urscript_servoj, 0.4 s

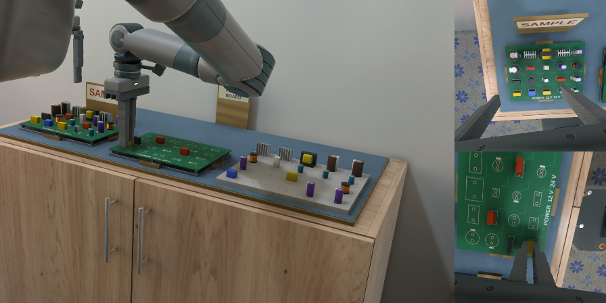R joints 60 15 -79 99 61 -97 -5, 530 10 47, 0 0 -100, -100 10 0, 10. L joints 66 44 -63 100 74 -102 50, 617 284 169, 0 0 -100, 0 -100 0, 128. Torso joints 777. Base. Camera -573 -622 446, 90 30 -31, 33 -94 8
servoj([1.0431, 0.2551, -1.3795, 1.7258, 1.0710, -1.6845, -0.0838]) # right
rq_move(234) # right
servoj([1.1449, 0.7689, -1.1001, 1.7404, 1.2937, -1.7753, 0.8705]) # left
rq_move(0) # left
set_torso([0.777])
set_base([0.000, 0.000, 0.0000])

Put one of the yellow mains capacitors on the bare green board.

servoj([1.0453, 0.2558, -1.3778, 1.7292, 1.0748, -1.6889, -0.0818]) # right
rq_move(206) # right
set_base([0.000, 0.000, 0.0003])
